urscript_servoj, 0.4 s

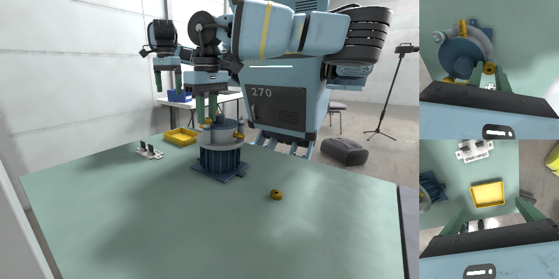R joints 141 62 -96 118 -74 97 -124, 429 -296 222, 0 0 -100, 0 -100 0, 110. L joints 126 9 -88 78 96 -94 150, 537 0 178, 0 -1 -100, 99 -15 1, 28. Torso joints 384. Base. Camera 915 335 311, -71 -61 -36, -65 76 -1
servoj([2.4696, 1.0873, -1.6768, 2.0625, -1.2906, 1.7007, -2.1577]) # right
rq_move(0) # right
servoj([2.1969, 0.1642, -1.5319, 1.3619, 1.6807, -1.6425, 2.6263]) # left
rq_move(190) # left
set_torso([0.384])
set_base([0.000, 0.000, 0.0000])

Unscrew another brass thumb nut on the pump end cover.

servoj([2.1930, 0.1634, -1.5205, 1.3591, 1.6763, -1.6525, 2.4848]) # left
rq_move(155) # left
